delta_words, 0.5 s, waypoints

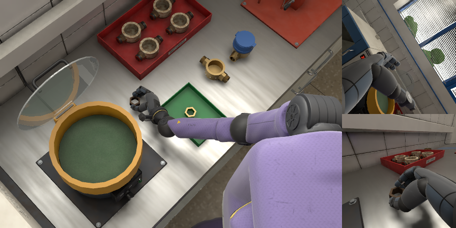R -49 1395 676, -70 67 24, 21 -12 97, 29, tips 19 19 105, 26 64 106, 7 64 106. L -20 912 62, 1 -17 98, 100 -8 -3, 83, tips 17 11 104, 26 -92 107, 7 -92 107. Camera 1408, 5 91 41, 100 -6 0

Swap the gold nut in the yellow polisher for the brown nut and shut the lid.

R up 6 ccw 1 close 16t498526492i500481493m500489497 L right 0 tipaway 0
